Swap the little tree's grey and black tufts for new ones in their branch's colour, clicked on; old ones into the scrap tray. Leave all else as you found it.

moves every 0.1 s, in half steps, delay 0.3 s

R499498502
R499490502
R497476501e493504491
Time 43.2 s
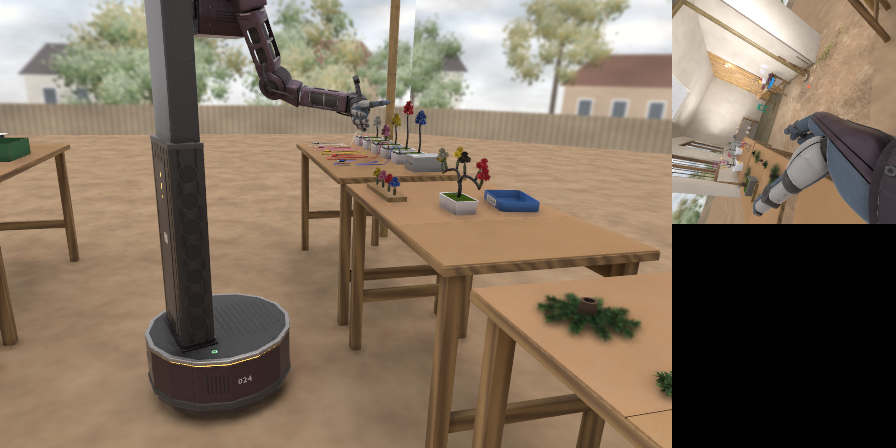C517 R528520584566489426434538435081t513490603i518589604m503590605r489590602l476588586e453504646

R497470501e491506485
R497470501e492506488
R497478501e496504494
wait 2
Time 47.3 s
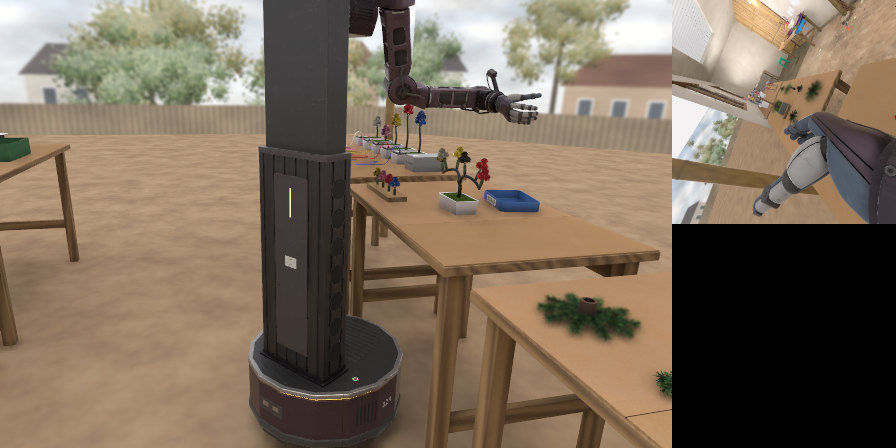C517 R640513592587489452459538417081t513490603i518589604m503590605r489590602l476588586e549505622

hold
hold
R498508499e500510500
R500524500e500526500
R499540502e503540499
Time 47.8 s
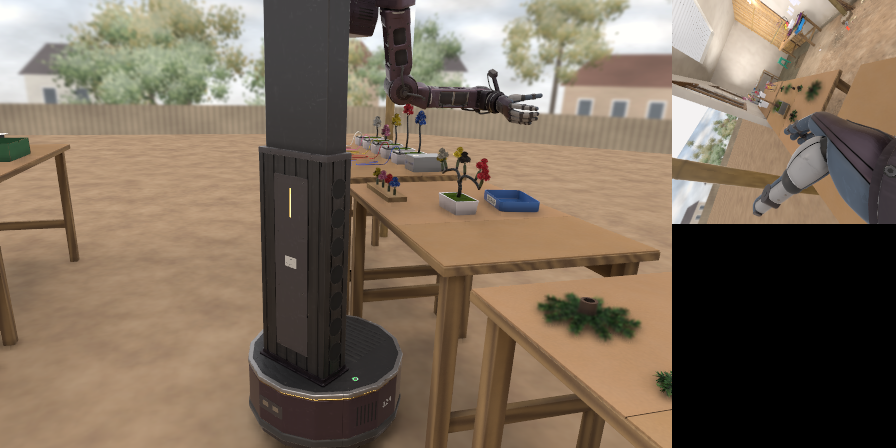C517 R641514592587489452459538417081t513490603i518589604m503590605r489590602l476588586e549505622

R499546502e501544498
R497544501e500544500
R497530501e499536502
R497512501
hold
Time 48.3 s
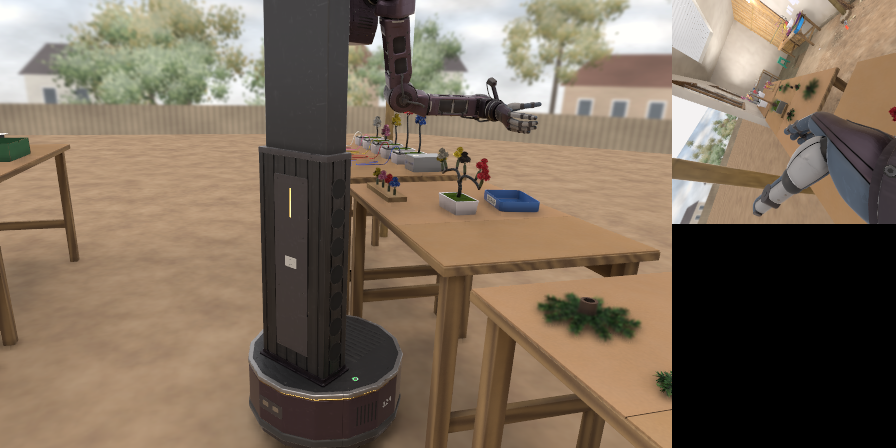C517 R641521592587489452459538417081t513490603i518589604m503590605r489590602l476588586e549512621

hold
hold
hold
R501496498498498499500
R508484490491494494500
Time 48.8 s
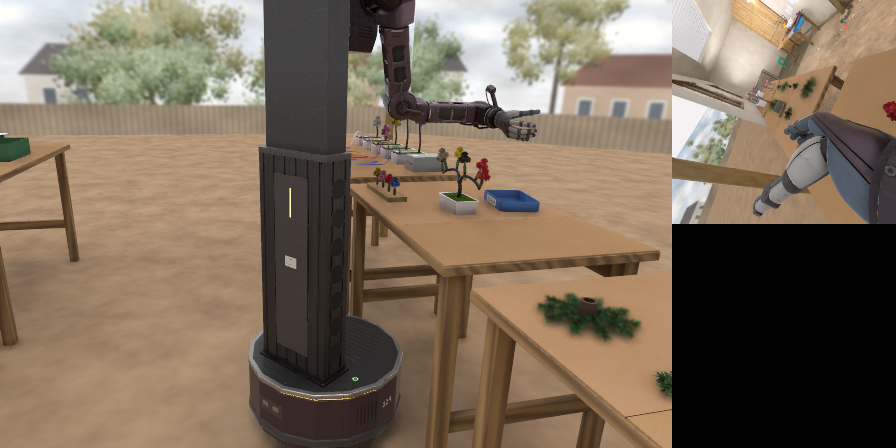C517 R641525592587489452459538417081t513490603i518589604m503590605r489590602l476588586e549517622

R519464480479486489500
R532438470464474483500
R541414469449462481500e498520421
R542396487434450482500e497518402
R537388515418440484500e496512377
R526396552405430489500e496500356
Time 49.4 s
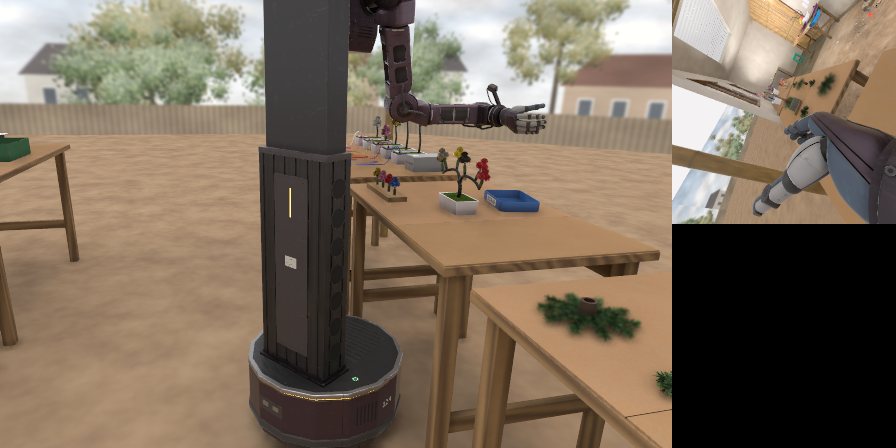C517 R645518588590477464470527409081t513490603i518589604m503590605r489590602l476588586e549519614

R510414586396424496500e501484345
R487442618386420505500e507466334
R456486633379422511500e513446335
R422538632373424515500e519428342
R392582616370426516500
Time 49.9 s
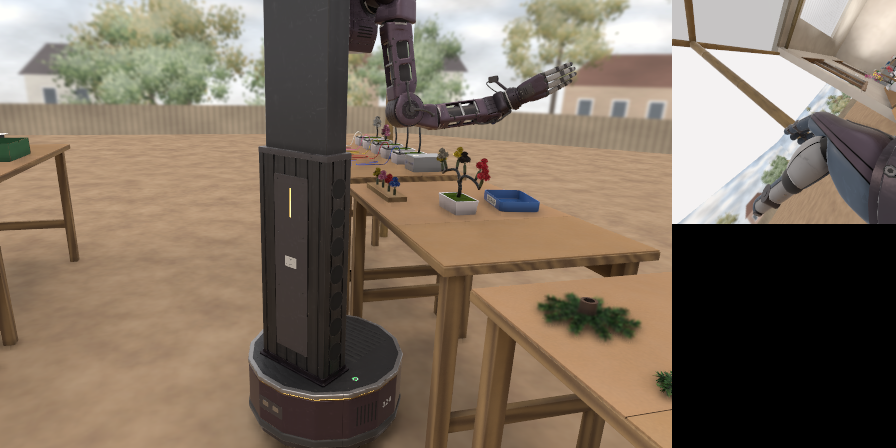C517 R654492597587469538523458412081t513490603i518589604m503590605r489590602l476588586e548520584

R372612582374432518500
R362626541379438516500
R361624502389442513500e546392413
R371608473401450509500e552396431
R388586457416456509500e549410453
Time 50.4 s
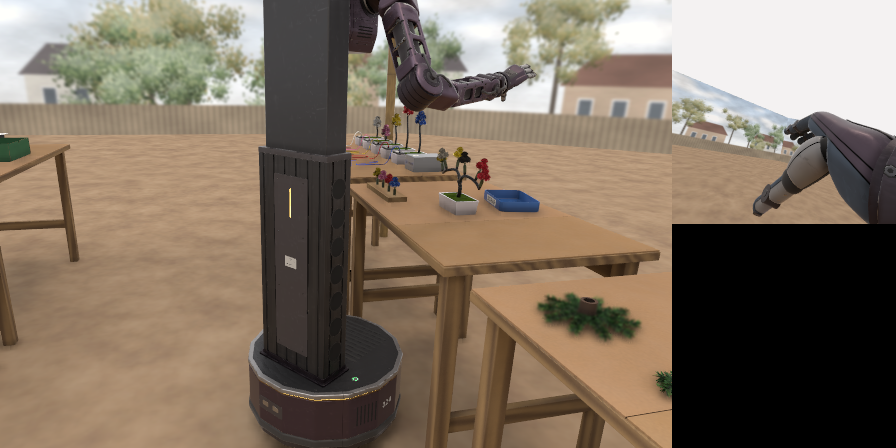C517 R633506628543552574561423519081t513490603i518589604m503590605r489590602l476588586e551503547

R407566451431464506500e543428470
R429544456448472505500e534444481
R454526470467482502500e524464488
R477510486484490502500e515480495
Re507492499
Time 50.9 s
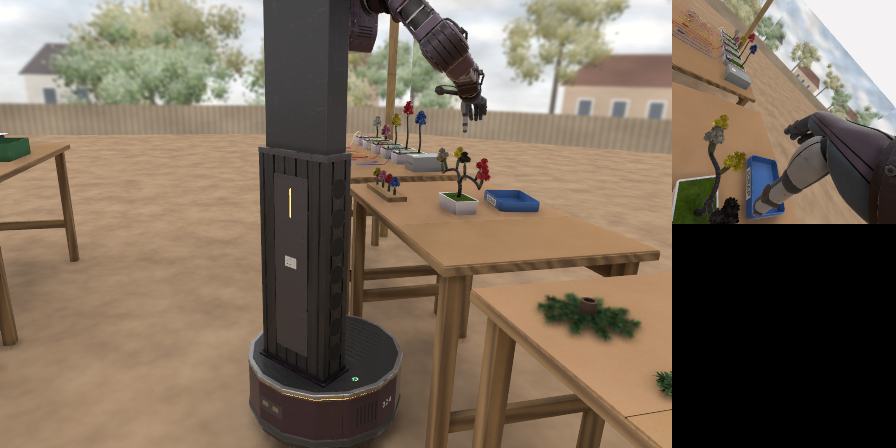C517 R601532621514597521542475587081t513490603i518589604m503590605r489590602l476588586e560481532

R499500502
hold
hold
hold
hold
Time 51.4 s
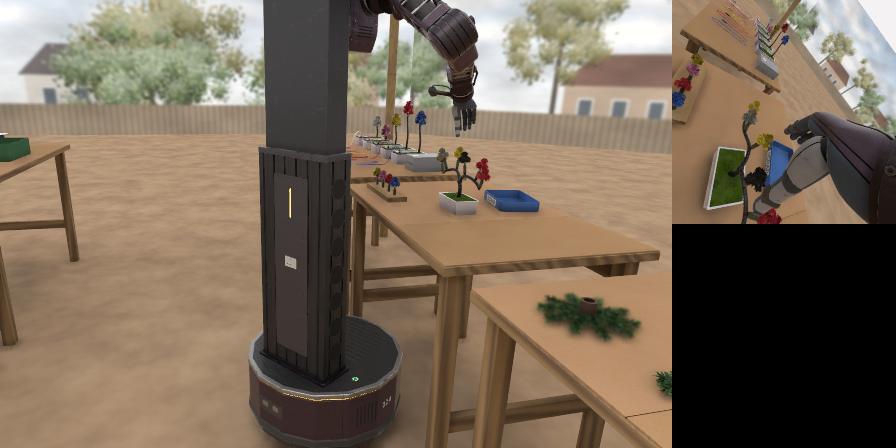C517 R595536616511599507535489593081t513490603i518589604m503590605r489590602l476588586e563476530

R498500504
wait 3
R500506504
R500518504e504516502
R499534502e503532499
R499540502e503540499
R499536502e503538499
R501522503
R499508502
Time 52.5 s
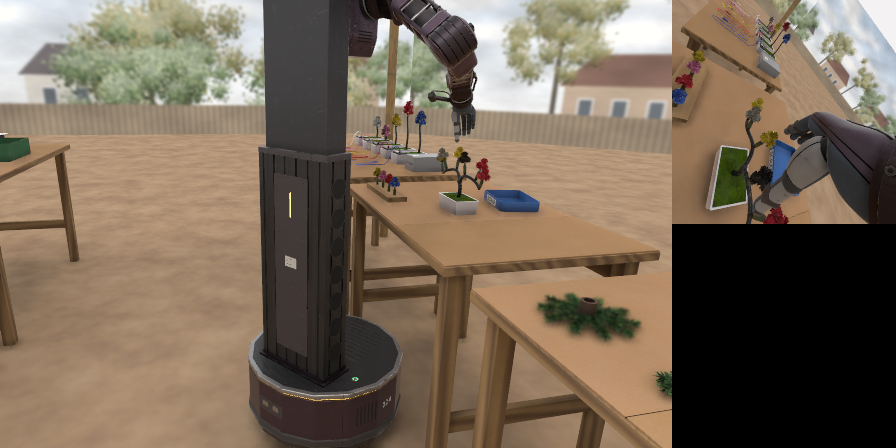C517 R595541616511599507535489593081t513490603i518589604m503590605r489590602l476588586e563480531

hold
hold
hold
Rt500501500i500499500m500499500r500499500l500499500
R503502503t500512501i500488501m500488500r500488500l500491504
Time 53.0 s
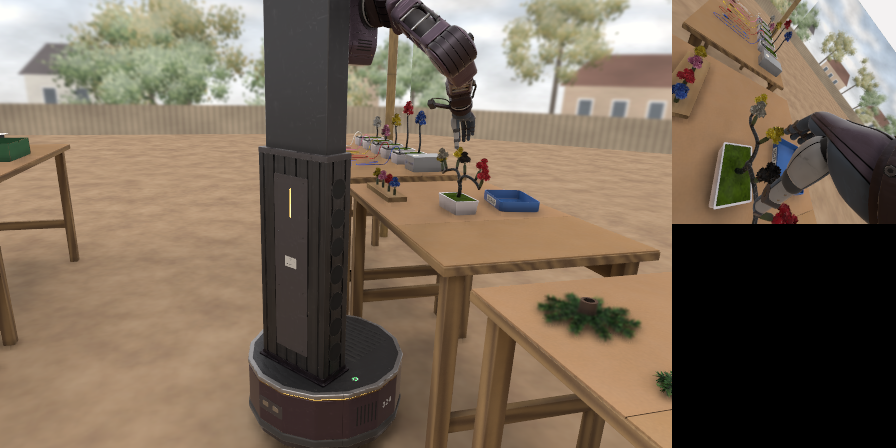C517 R595545616511599507535489593081t513490603i518589604m503590605r489590602l476588586e564485530

R506504502t500511501i500486501
R506506502t500514500i500487500m500488500r500489500l500493504
R506506500498498499500t500512500i500489500m500488500r500488500l501489503
R506506500t500504500i500499500m500498500r500493500l501493502
R506506502t500509500i500495500m500496500r500493500l500493501
R506506502500498500500t500502500i500499500m500499500r500497500
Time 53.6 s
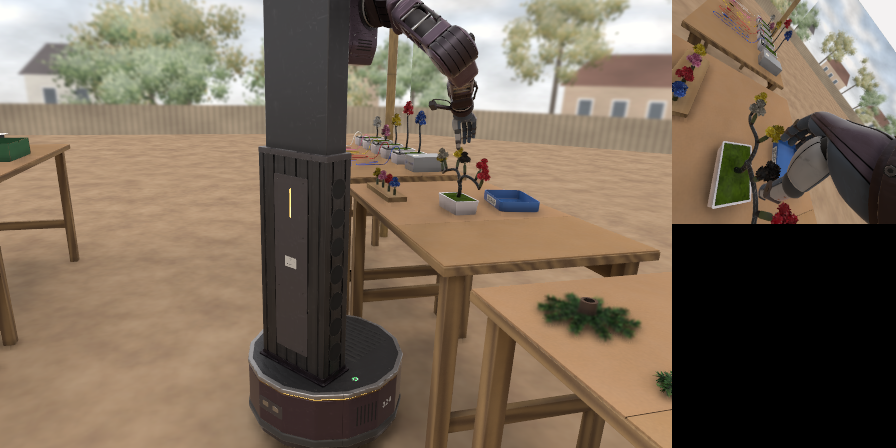C517 R596546616511599507535489593058t513504604i518573605m503576605r490577602l476579590e564485531

R506504502t500508500i500495500m500497500
R506506500t500499500i500499500m500496500
R506506500t500504500i500497500m500498500
R506506502500498500500t500498500i500501500m500498500
R504506502i500501500
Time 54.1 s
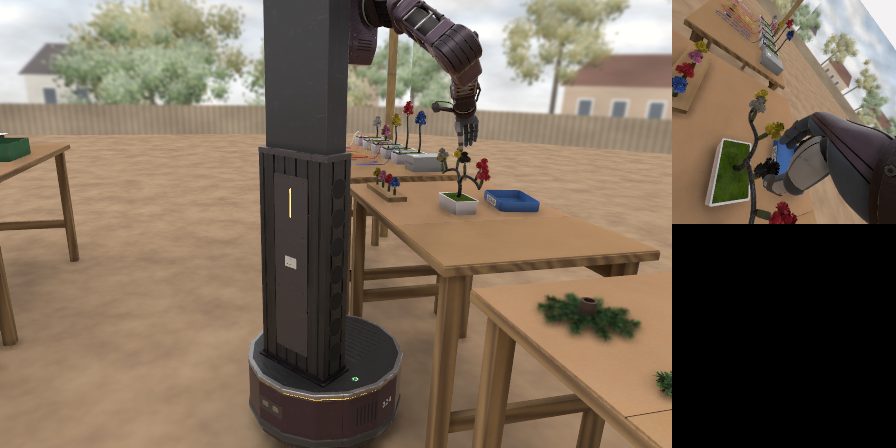C517 R598547616511599507533490594044t513513604i518568605m503571605r490568602l477570592e566484531

R504508502i500501500
R504510502t500501500i500499500r500498500l500499500
R506522502t500506500i500497500m500498500
R507536503500498500500t500503500i500496500m500496500r500497500l500497500
R507548503t500504500m500498500
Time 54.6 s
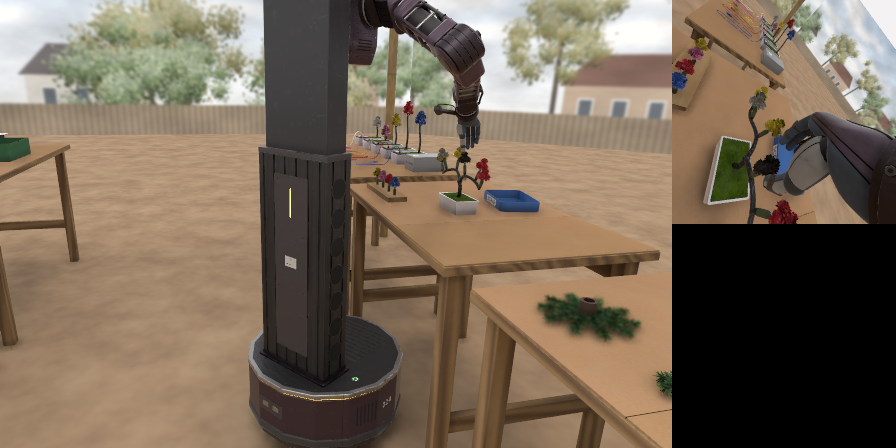C517 R600549616511599507532490594044t513512604i518568605m503568605r490568602l477570592e568484532

R505550504t500504500i500495500m500495500r500495500l500496500
R503544503t500501500i500498500m500497500r500495500l500495500
R501532503t500504499i500497499
R501518503t500501500i500498500m500497500
Rt500505499i500497499m500498499
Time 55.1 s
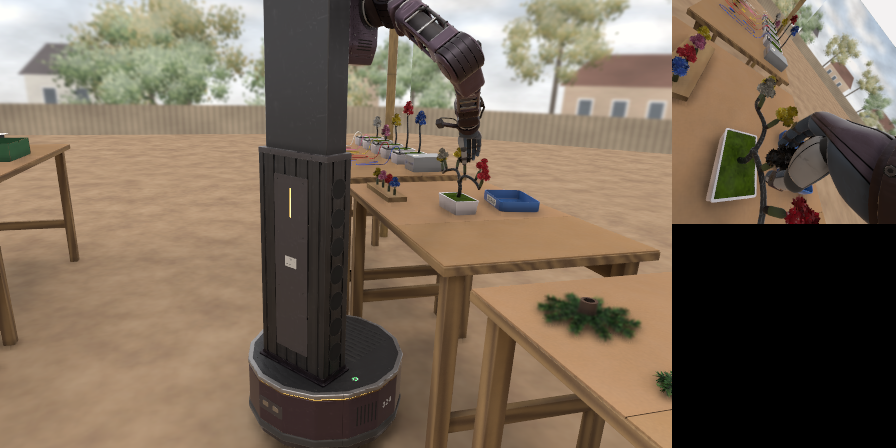C517 R601559616511599507532490594033t513518605i518562605m503563605r490563602l477565592e569488534

Rt501509498i500495499m500497499
Rt500501500i500499500m500499500r500495500l500495500
Rt500503499i500498500m500498500r500494500l500494500
Rt499505501i500493501m500491500r500490500l500491500
Rt500500501i500500501m500499500r500498500l500498500
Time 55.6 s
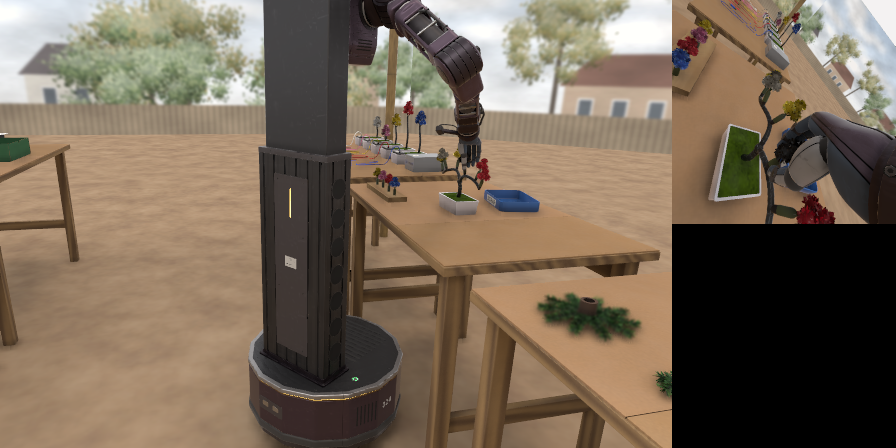C517 R602563616511599507532490594021t513524603i518557604m504560605r490560602l477562592e569490536

Rt500506499i500497499m500499499r500498500l500498500
Rt500502500i500495500m500496500r500496500l500496500
Ri500496500m500496500
Rt500497501i500497501m500496501
Ri500501500m500496501
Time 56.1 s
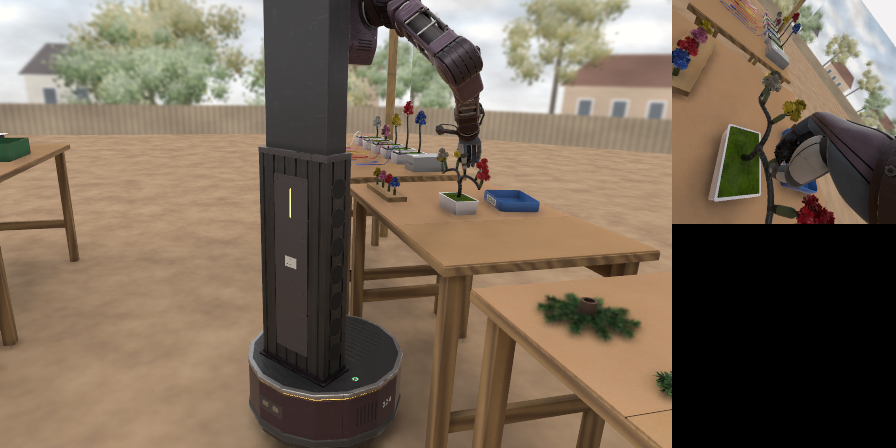C517 R602563616511599507532490594015t513527604i518554605m504556604r490553602l476555592e569490536

Rt500505499i500496499m500500499r500498500l501498500
Rt501511497i500493498m500499499
Rt501515495i500491497m500499498
hold
Rt501513496m500498500r500499500l500498500
Rm500499500
